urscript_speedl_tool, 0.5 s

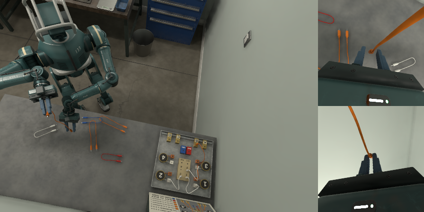R -407 874 338, 36 4 -93, 93 0 36, 11. L -424 1286 379, -3 80 -60, -100 0 4, 32. Base. Camera 2203, 11 91 41, 99 -12 0

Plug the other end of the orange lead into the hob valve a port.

speedl(in_tool([0.000, 0.000, 0.000, 0.00, 0.00, 0.00]), a=5) # right
rq_move(255) # right
speedl(in_tool([0.000, 0.000, 0.000, 0.00, 0.00, 0.00]), a=5) # left
rq_move(254) # left
set_base([0.000, 0.000, 0.000])
